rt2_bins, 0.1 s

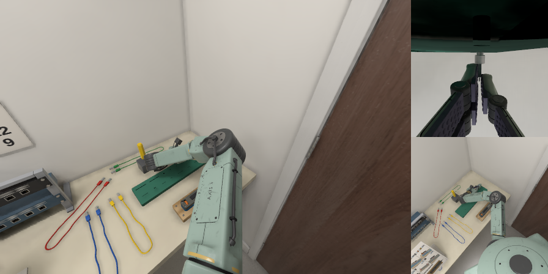R 865 -169 53, 43 -87 -26, 90 44 0, 3. Base. Camera 240 -26 567, 79 -25 -57, -30 -95 0

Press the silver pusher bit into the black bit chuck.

0 128 128 133 128 128 128 255 128 128 128
